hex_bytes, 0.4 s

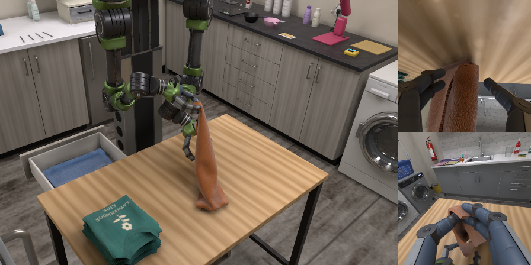R 28 715 1234, 84 34 -43, -47 6 -88, 0, tips 0 -6 144, 12 3 146, -12 3 145. L 55 952 1256, 36 67 -65, 87 0 49, 66, tips 0 42 146, 12 -41 146, -12 -41 146. Base. Camera 1851, 3 56 83, 100 -5 0

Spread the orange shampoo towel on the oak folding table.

8037FE7FC800800800FFF80080080080080080080080080080480C7F5800800800784800800800800800800800800800800800800
